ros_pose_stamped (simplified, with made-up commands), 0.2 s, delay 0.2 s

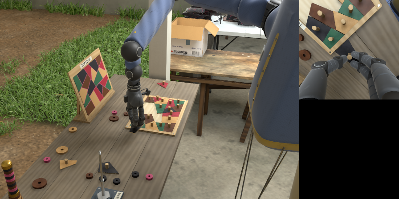R 661 -232 83, 1 -1 -100, -61 79 -1, 8, tips 0 -16 176, 15 15 178, -15 15 178. Base. Camera 358 1130 966, 15 -87 -48, -99 -17 0
pose: {position: {x: 0.6612, y: -0.2317, z: 0.0831}, orientation: {x: -0.321, y: 0.947, z: -0.005, w: 0.005}}
gripper: {position: 0.0082}
thumb: {thumb_x: 0.0000, thumb_y: -0.0158, thumb_z: 0.1762}
index: {index_x: 0.0152, index_y: 0.0152, index_z: 0.1780}
middle: {middle_x: -0.0152, middle_y: 0.0145, middle_z: 0.1777}
base: {forward: 0.0000, left: 0.0000, turn_left: 0.000}

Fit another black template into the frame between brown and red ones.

pose: {position: {x: 0.6113, y: -0.3390, z: 0.0823}, orientation: {x: -0.424, y: 0.906, z: -0.004, w: -0.001}}
gripper: {position: 0.0058}
thumb: {thumb_x: 0.0000, thumb_y: -0.0149, thumb_z: 0.1760}
index: {index_x: 0.0152, index_y: 0.0141, index_z: 0.1778}
middle: {middle_x: -0.0152, middle_y: 0.0150, middle_z: 0.1778}
